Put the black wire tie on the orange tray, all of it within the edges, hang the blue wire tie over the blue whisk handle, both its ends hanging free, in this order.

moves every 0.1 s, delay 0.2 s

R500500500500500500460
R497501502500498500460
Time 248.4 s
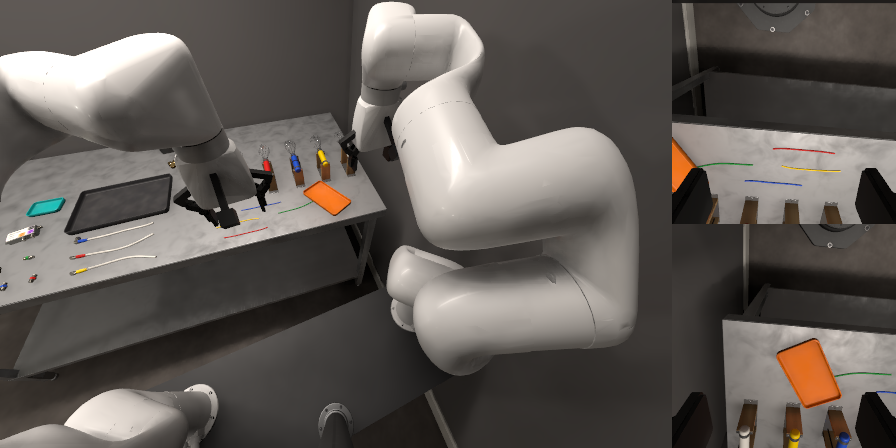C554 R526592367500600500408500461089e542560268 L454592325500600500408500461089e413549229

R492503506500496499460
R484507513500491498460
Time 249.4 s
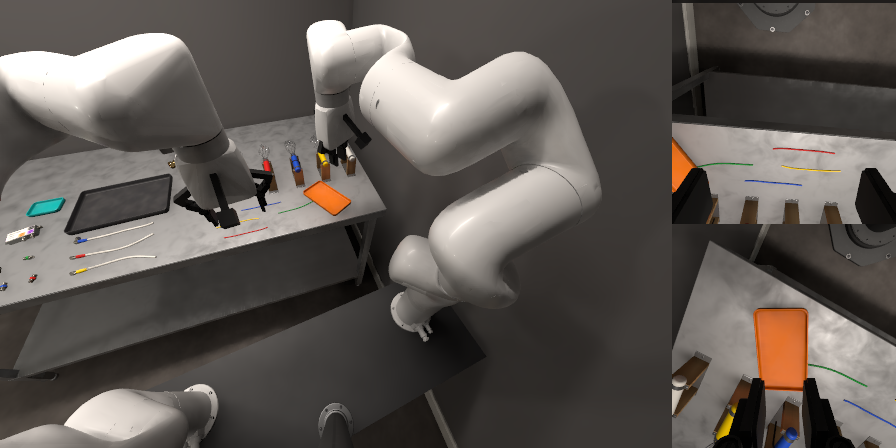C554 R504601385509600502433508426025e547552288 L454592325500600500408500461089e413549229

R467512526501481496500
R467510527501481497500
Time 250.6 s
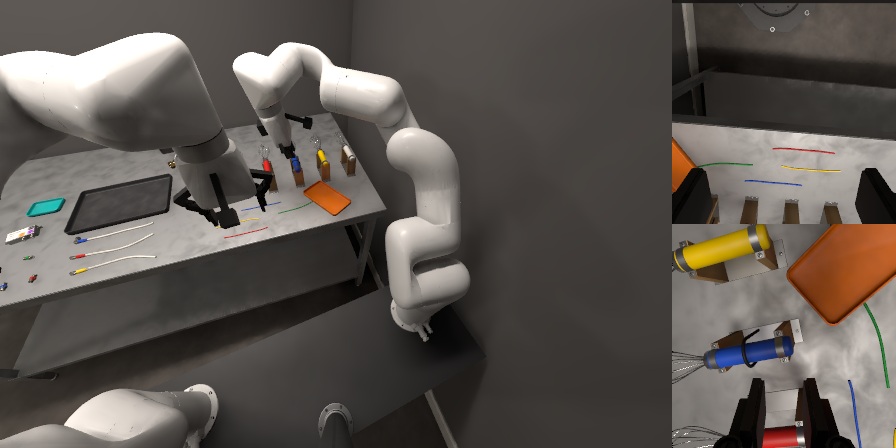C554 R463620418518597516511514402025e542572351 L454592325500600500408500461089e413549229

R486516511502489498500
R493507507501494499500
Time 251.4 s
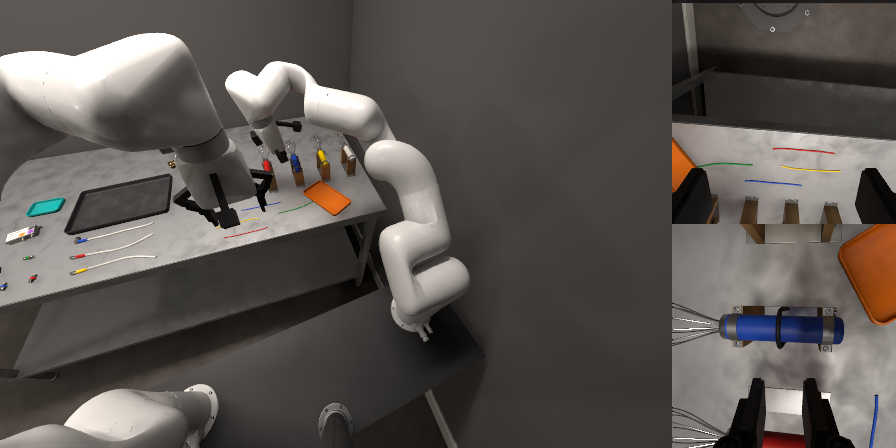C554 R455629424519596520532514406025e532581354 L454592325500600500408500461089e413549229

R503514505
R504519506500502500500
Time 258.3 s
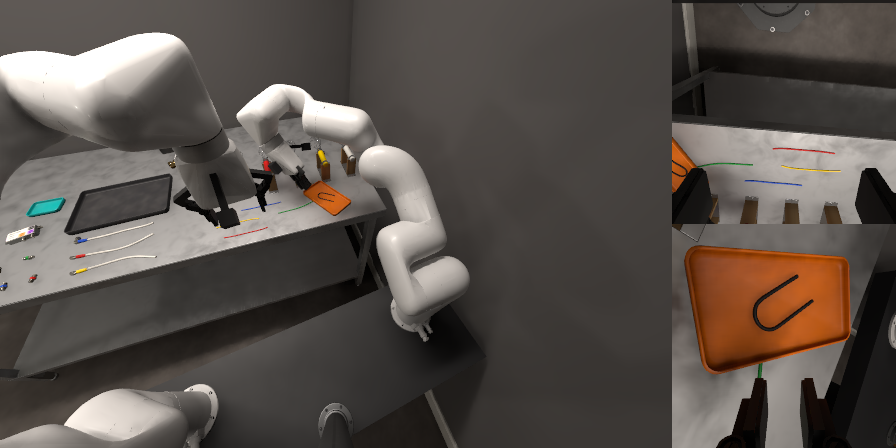C554 R475641398550584479558449437022e530588358 L454592325500600500408500461089e413549229

R473500490508512511500
R473502492508512511500e515490500
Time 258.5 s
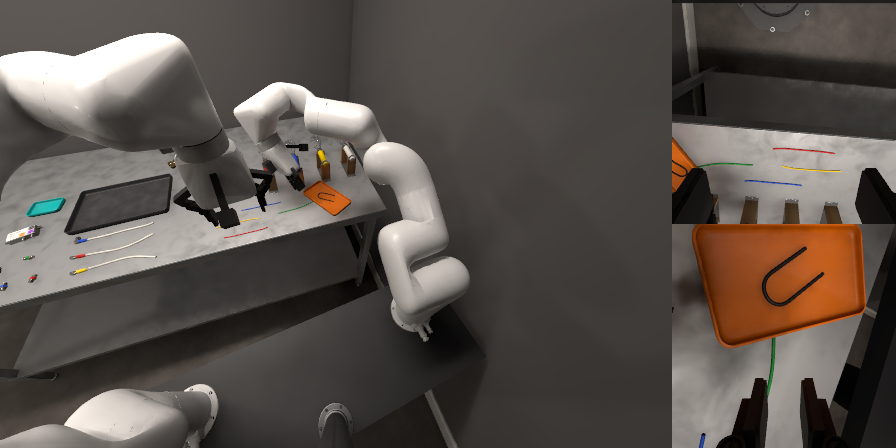C554 R469640397541589480556458428022e532585357 L454592325500600500408500461089e413549229

R472502494509512512503e514491501
R472505496508512511500
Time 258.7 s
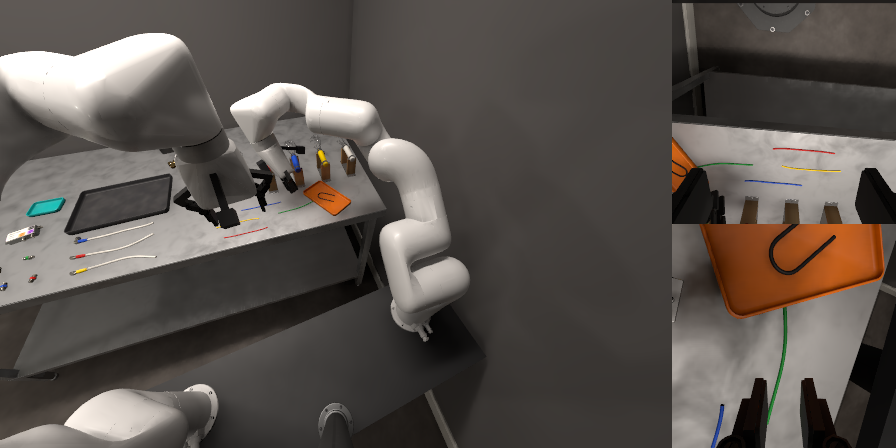C554 R463641394533593482552467421022e535582357 L454592325500600500408500461089e413549229

R472506497508512511500
R471508499509512512500
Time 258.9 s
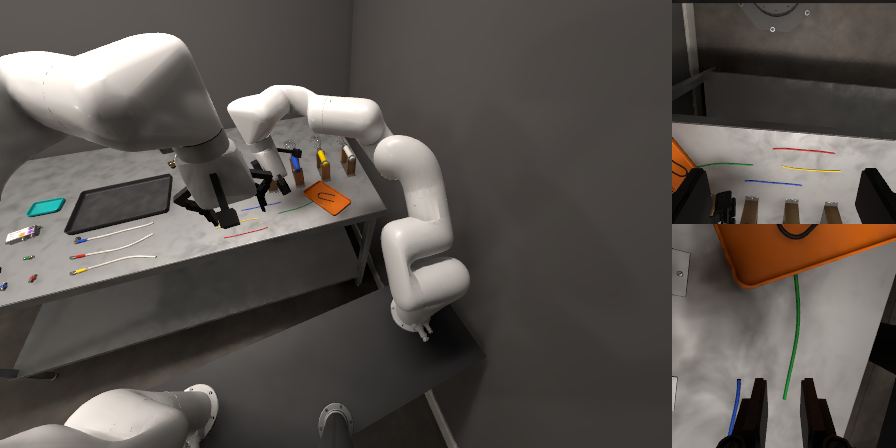C554 R457641393524596486547476415022e537581357 L454592325500600500408500461089e413549229

R473509501509512511500
R478508501507509509500
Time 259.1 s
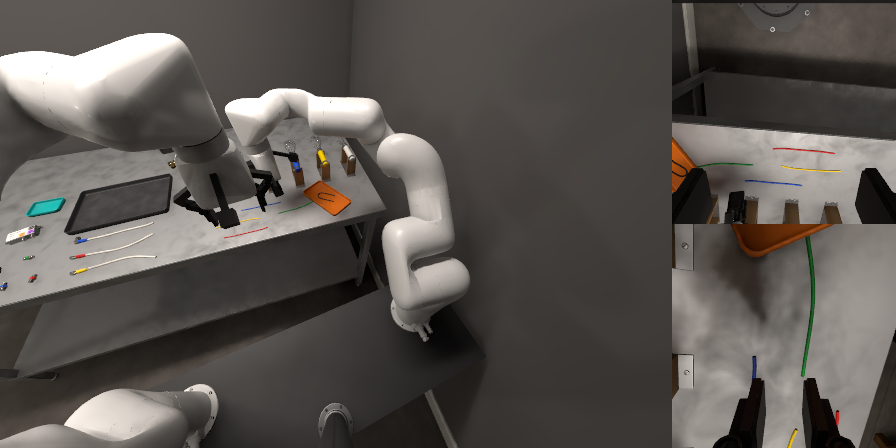C554 R451642392515598490540485410025e539579357 L454592325500600500408500461089e413549229

R484506500505507507500
R492502500
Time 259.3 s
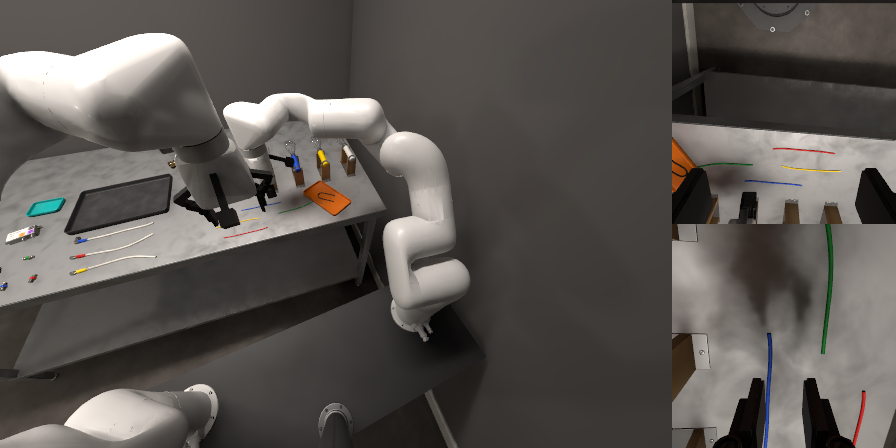C554 R445644393507600495533494406025e540578356 L454592325500600500408500461089e413549229

R497502500501501502500
hold
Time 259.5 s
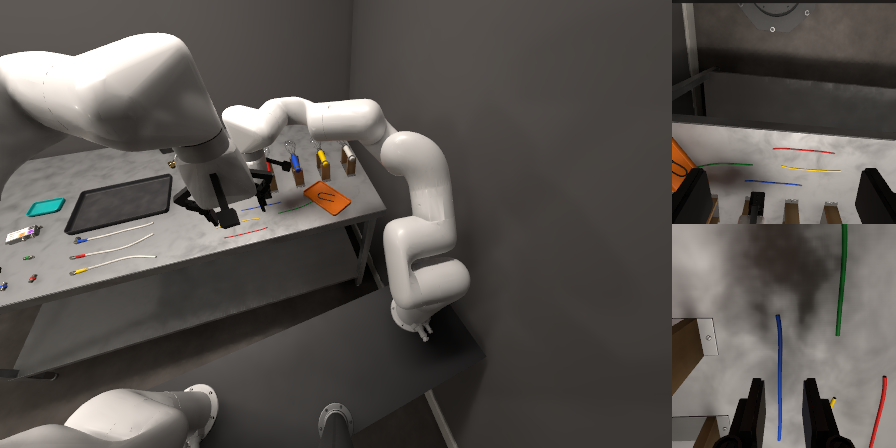C554 R441645392502600499528499404025e540578356 L454592325500600500408500461089e413549229

hold
R500505500
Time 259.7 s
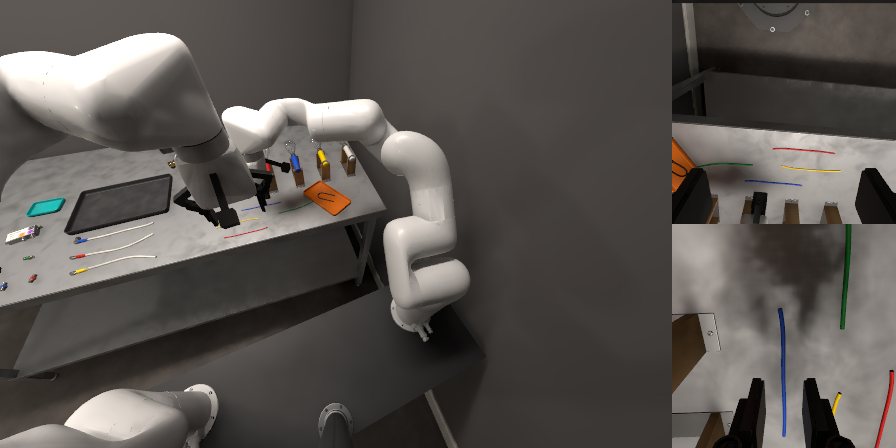C554 R440645392500600500527500404025e540577356 L454592325500600500408500461089e413549229

R501511500e502505505
R501520501
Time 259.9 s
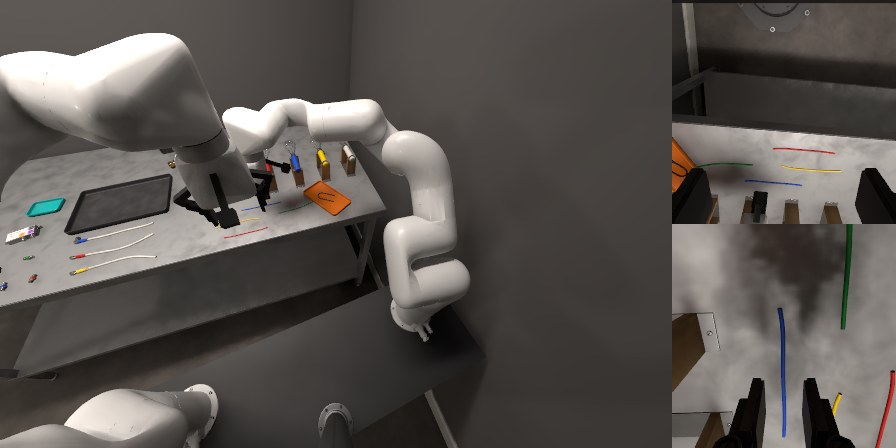C554 R440645392500600500527500404025e541577356 L454592325500600500408500461089e413549229

R500524501
R500522499
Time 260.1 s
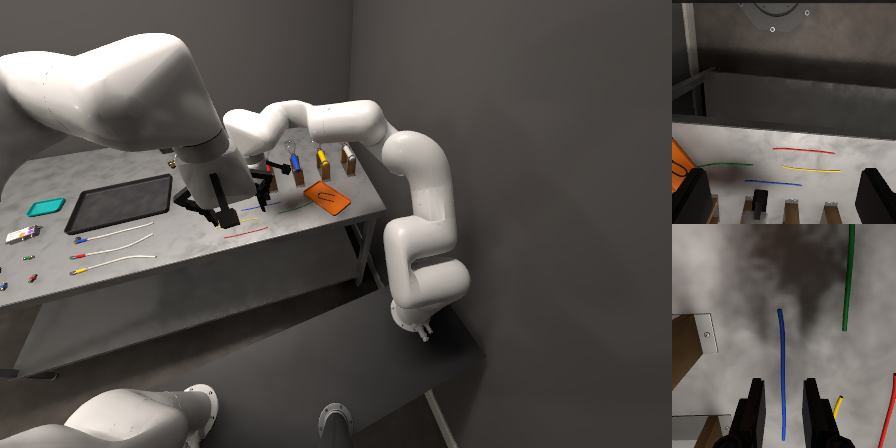C554 R440648392500600500527500404025e541578357 L454592325500600500408500461089e413549229

R500516499
R500511501
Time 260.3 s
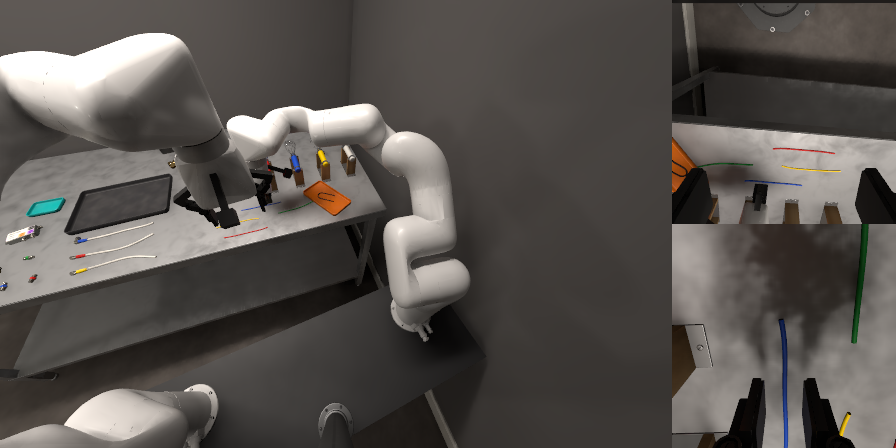C554 R441653393500600500527500404025e541580358 L454592325500600500408500461089e413549229

R500509500
hold
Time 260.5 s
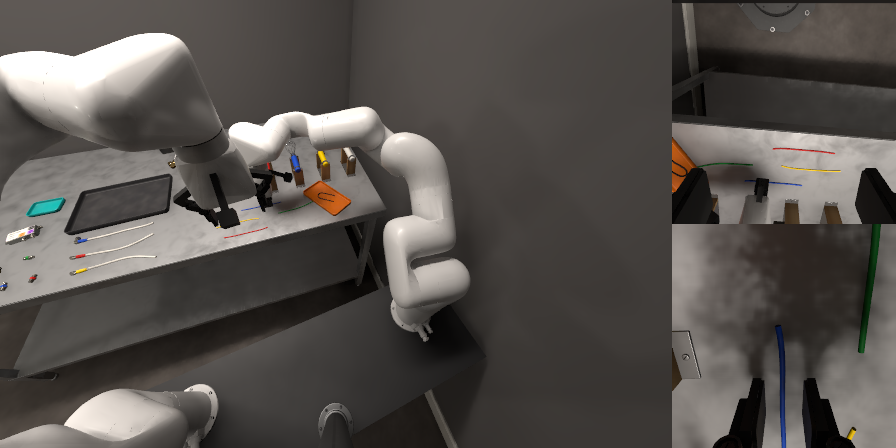C554 R440656392500600500527500404025e541580359 L454592325500600500408500461089e413549229

R500501500
hold
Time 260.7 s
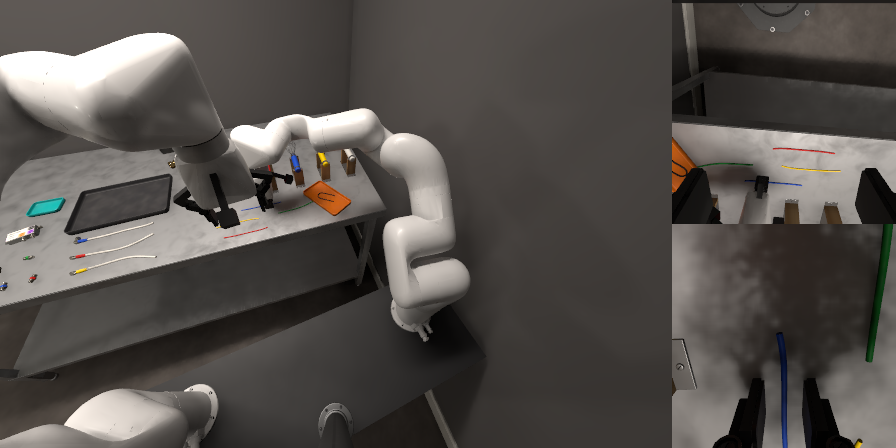C554 R441658393500600500527500404025e541581359 L454592325500600500408500461089e413549229

R500502500500500500490
R500502500500501500490
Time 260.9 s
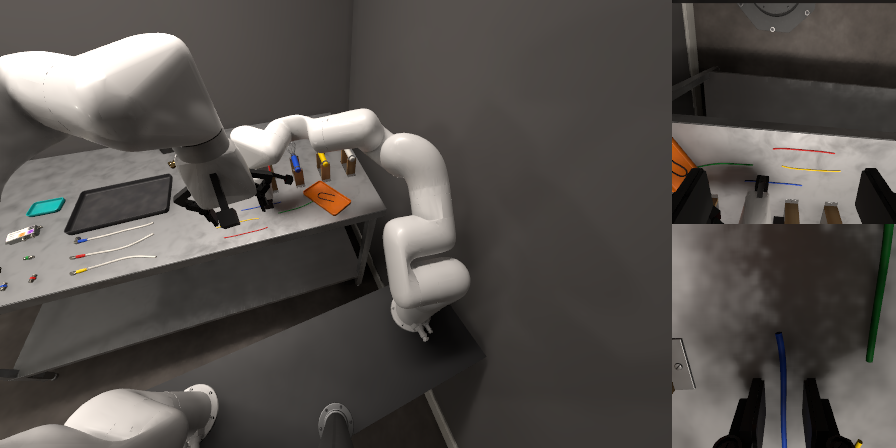C554 R440658392500600500527500404025e541581359 L454592325500600500408500461089e413549229

R500502500500500500477
hold
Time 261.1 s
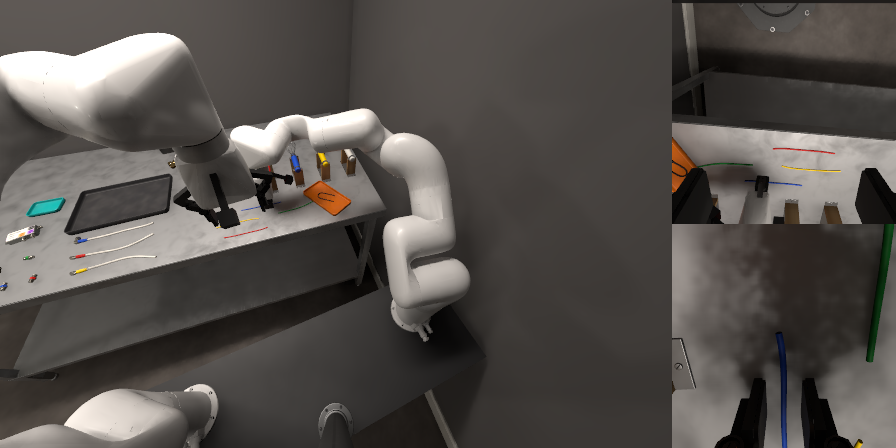C554 R440658393500600500527500404018e541581359 L454592325500600500408500461089e413549229

hold
hold
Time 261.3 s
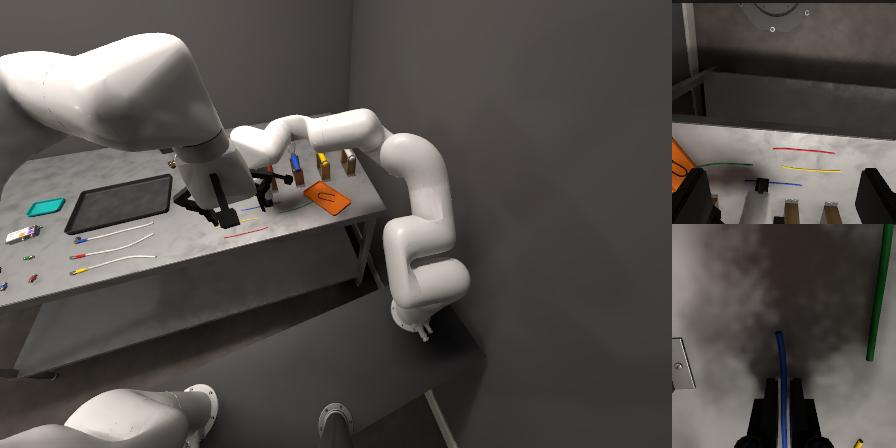C554 R440658392500600500527500404004e541581359 L454592325500600500408500461089e413549229

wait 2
R501496500
R501489500
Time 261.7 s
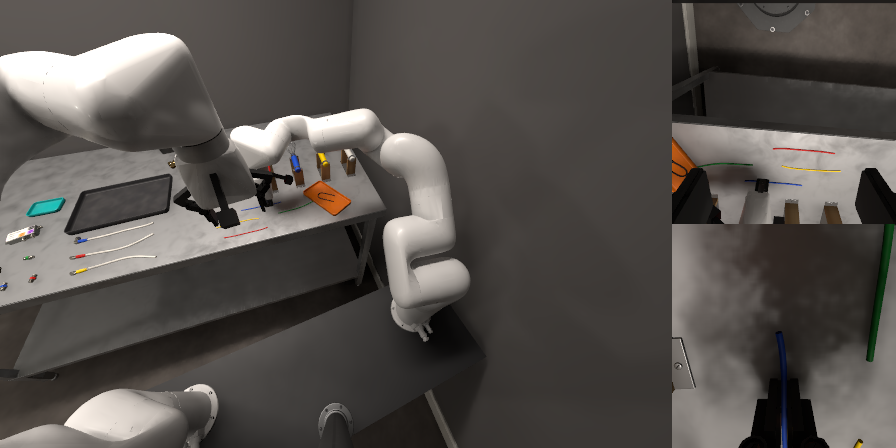C554 R440658392500600500527500404003e541581359 L454592325500600500408500461089e413549229

R499474501e501495496
R499463500e500493494
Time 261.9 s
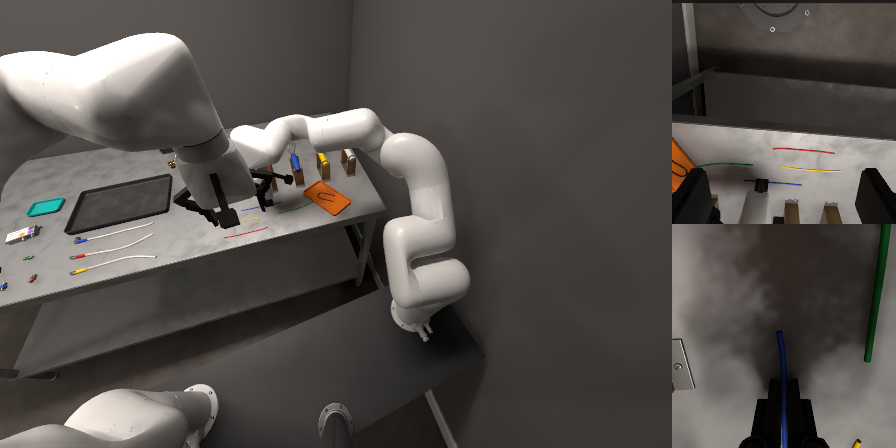C554 R441658392500600500527500404003e541581359 L454592325500600500408500461089e413549229

R500456500e498491492
R501453502
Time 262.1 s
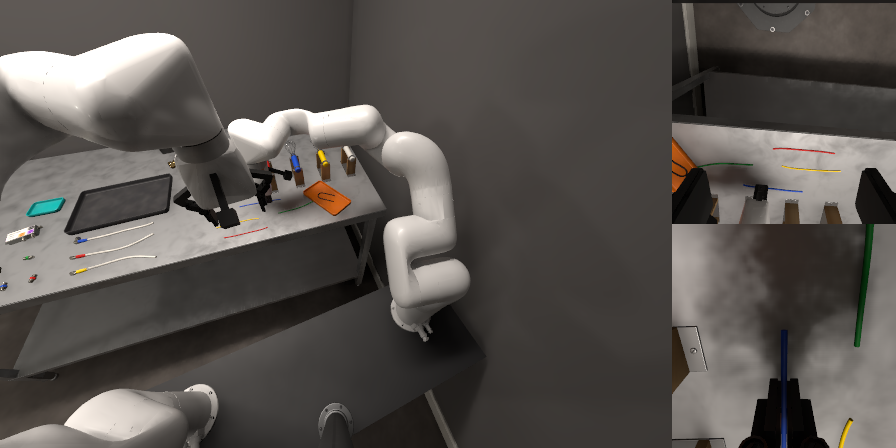C554 R440651393499600500527500404003e541579358 L454592325500600500408500461089e413549229

R507454509500499499500
R515461518
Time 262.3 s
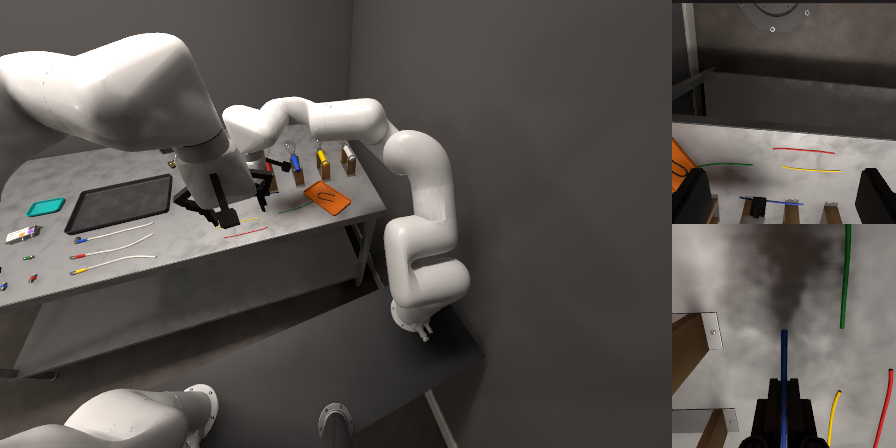C554 R441642393499600500527501404003e541577356 L454592325500600500408500461089e413549229

R523477529499499500500
R528492537e512503508
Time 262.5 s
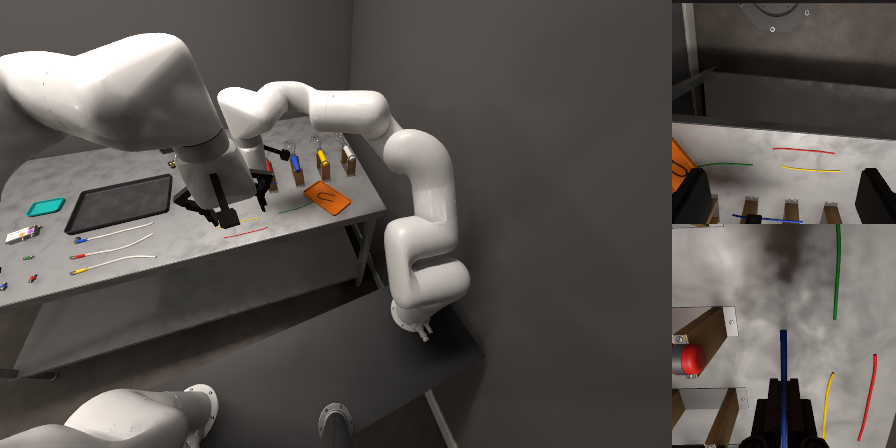C554 R443632395500600501528501404003e541575354 L454592325500600500408500461089e413549229

R531502540e514506511
R530503539500499500500e512505509
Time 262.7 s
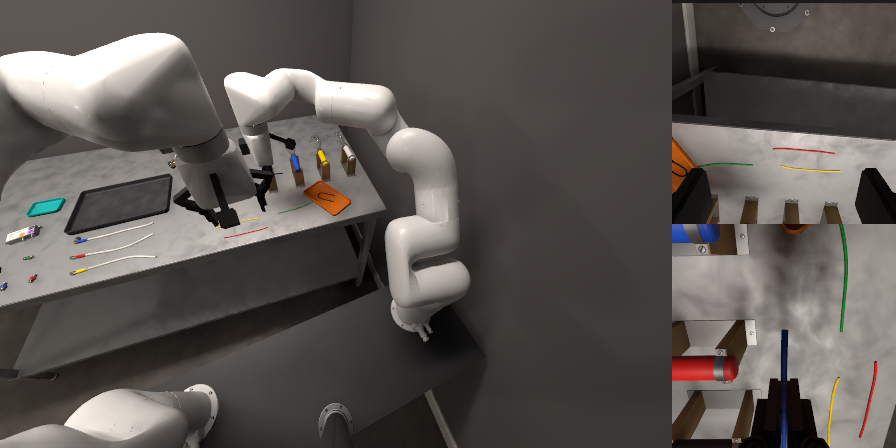C554 R448628402500600500528500404003e542574354 L454592325500600500408500461089e413549229

R531503539e510505508
R532504540e509507508
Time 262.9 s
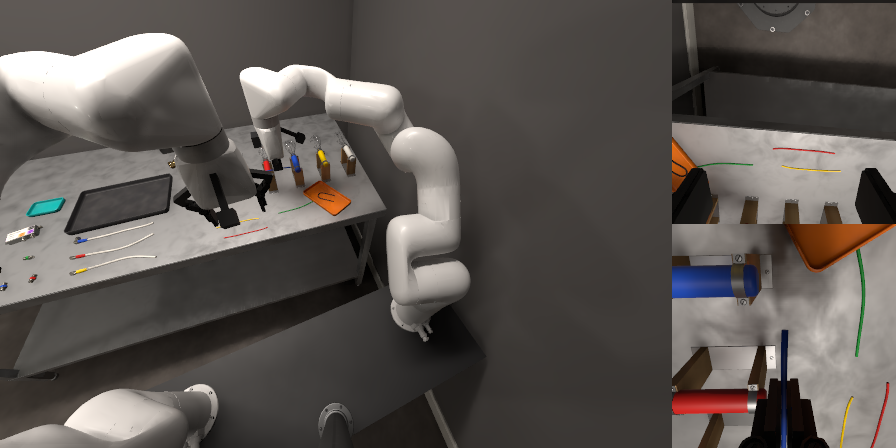C554 R455628410500600500529500404003e545575356 L454592325500600500408500461089e413549229

R529505536e507508508
R523502530e504507507
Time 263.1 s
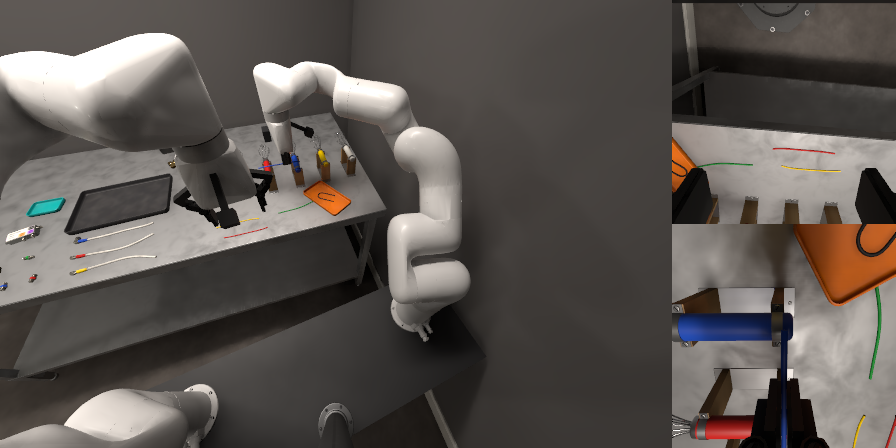C554 R461629419500600500529500404003e547576358 L454592325500600500408500461089e413549229

R517502522
R512501515
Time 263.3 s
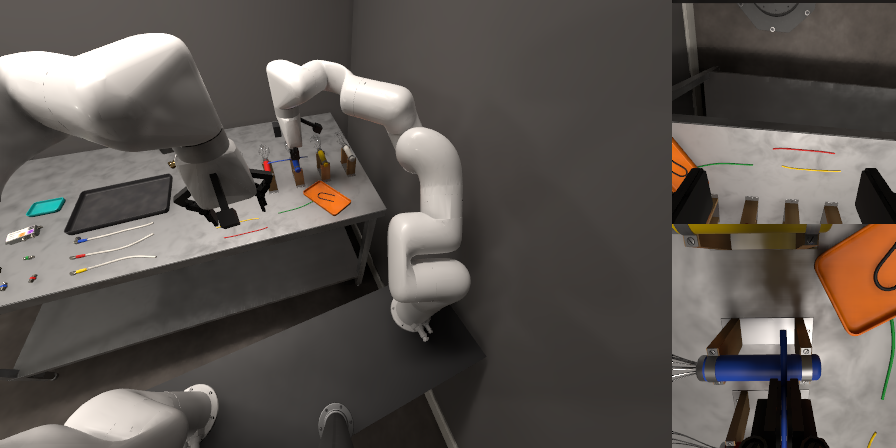C554 R467630426499600500529500404003e549578360 L454592325500600500408500461089e413549229

R505500506500499499500
hold
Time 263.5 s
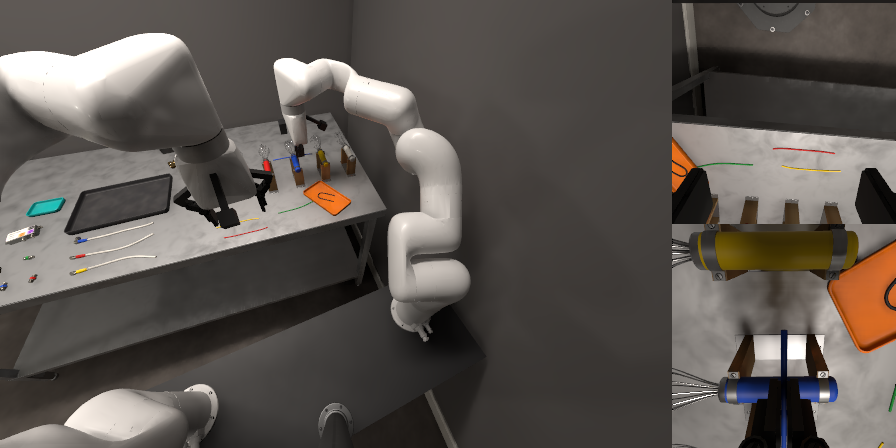C554 R471630431500600500529500404003e550579361 L454592325500600500408500461089e413549229

hold
hold
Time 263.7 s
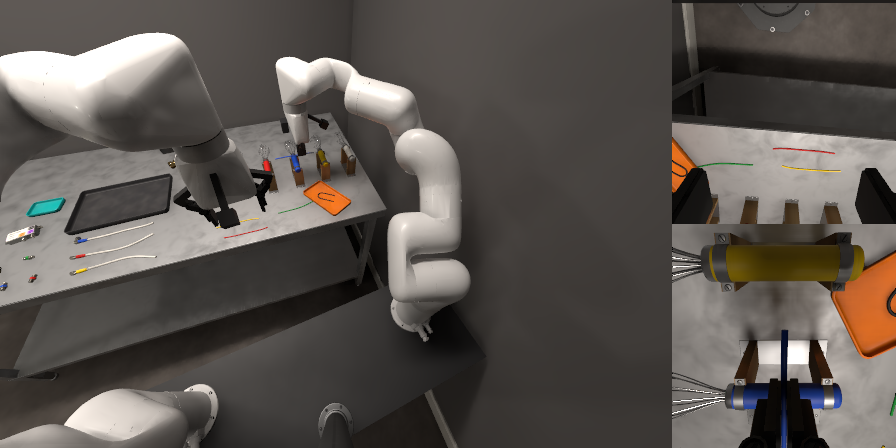C554 R471630432500600500530500405003e550580361 L454592325500600500408500461089e413549229

hold
hold
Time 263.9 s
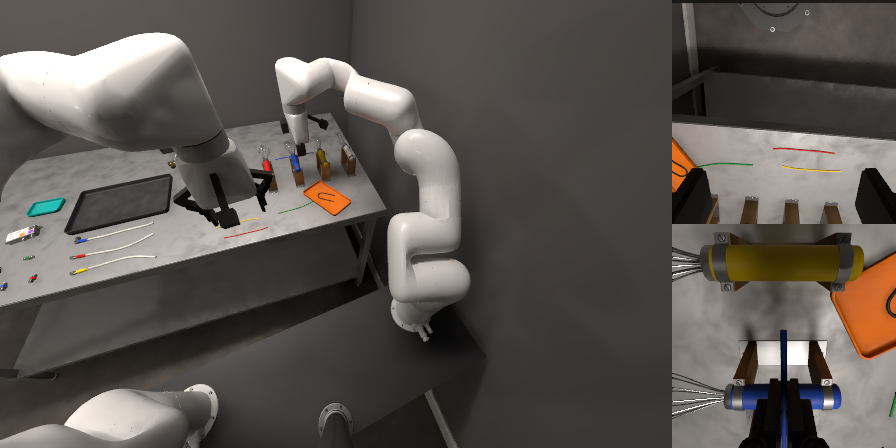C554 R471630432501600500530500405003e549580361 L454592325500600500408500461089e413549229

hold
R500504500
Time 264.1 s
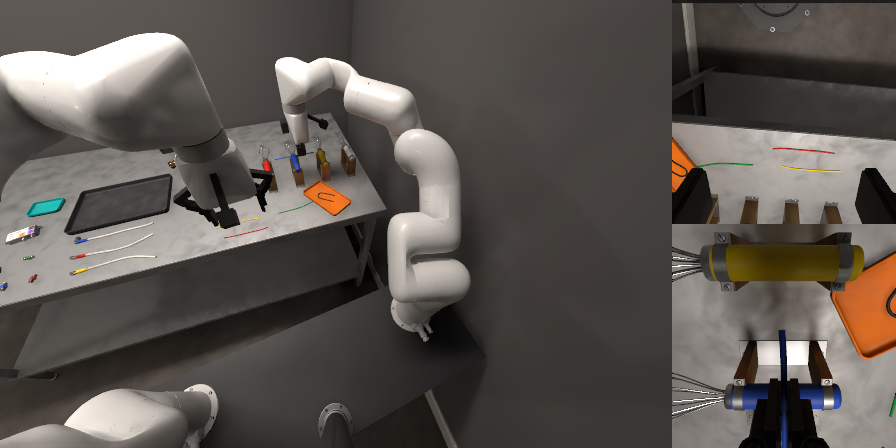C554 R471630432500600500530500405003e549580361 L454592325500600500408500461089e413549229

R500507500
R500509500
